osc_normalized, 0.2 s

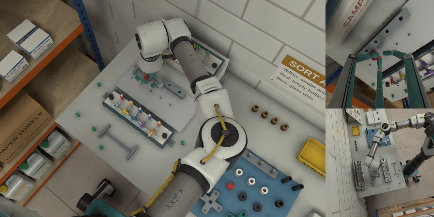R 593 62 46, 3 8 -100, -98 -21 -5, 12, tips 0 -8 199, 15 9 200, -9 5 200. Base. Camera 191 -249 1006, 32 20 -92, 54 -84 0

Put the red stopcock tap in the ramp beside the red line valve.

[-0.064, -0.300, 0.037, -0.018, 0.006, 0.250, 1.00, 0.000, 0.000, 0.000, 0.000, 0.000, 0.000, 0.000, 0.000, 0.000, 0.000, 0.000, 0.000]
